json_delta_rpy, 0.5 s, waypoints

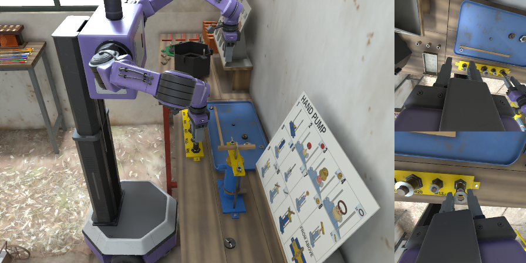R 354 -149 85, 0 0 -100, 35 -94 0, 31. L 486 186 270, 0 0 -100, 9 -100 0, 36. Base. Camera 339 -1198 931, 1 79 -62, 100 0 2

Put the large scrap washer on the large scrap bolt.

{"right": {"position": {"x": -0.3, "y": 0.2, "z": -15.3}, "rotation": {"roll": 0.0, "pitch": -0.7, "yaw": 0.0}, "grip": 0.27}, "left": {"position": {"x": -0.2, "y": 0.1, "z": 0.2}, "rotation": {"roll": 0.0, "pitch": -0.1, "yaw": -0.1}}, "base": {"forward": 0.1, "left": 0.0, "turn_left": 0.0}}
